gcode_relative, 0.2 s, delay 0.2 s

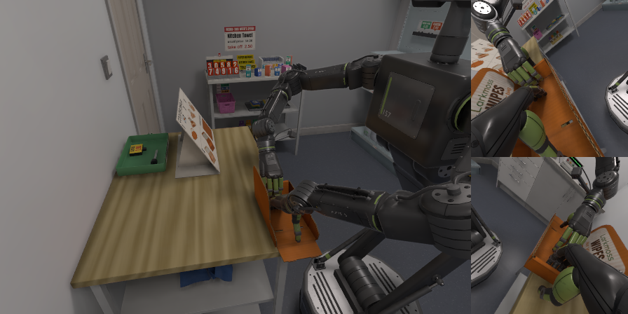R 421 -100 841, -1 0 -100, -2 100 0, 42, tips 15 18 124, 21 76 126, 4 75 125, -13 76 121, -27 78 109. L 420 54 827, 1 -1 -100, -8 100 -1, 96, tips 16 23 117, 20 -115 118, 3 -120 116, -13 -117 115, -28 -114 95. Base. Camera 665 614 1433, -12 -84 -52, -99 16 -2

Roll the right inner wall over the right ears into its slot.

T1 G91 G1 X1.7 Y1.1 Z-0.9 A0.0 B0.0 C0.0 S36.4
T1 M100 (index) 0.0 2.2 0.0
T1 M100 (ring) 0.0 1.0 0.0
T1 M100 (little) 0.0 -1.8 0.0
